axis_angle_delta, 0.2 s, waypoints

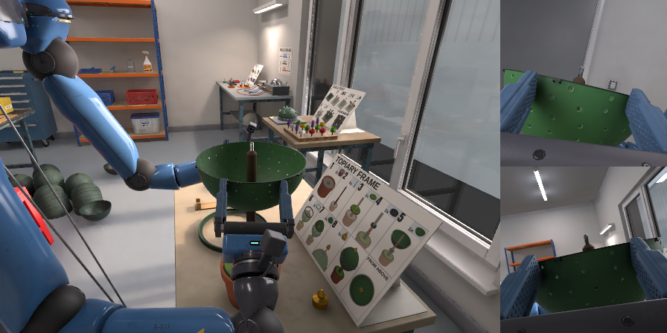R 500 -194 364, 17 84 51, 98 -17 -5, 94. L 538 31 365, -11 -86 50, -98 17 6, 94. Base. Camera 397 -629 595, 20 90 -39, 98 -21 1

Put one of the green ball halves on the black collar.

right position: 0.0 0.2 -4.2; rotation: -0.98 0.21 0.04 0.3
left position: 0.0 -0.1 -4.2; rotation: 0.84 -0.39 -0.38 0.2
base: 0.0 0.0 0.0
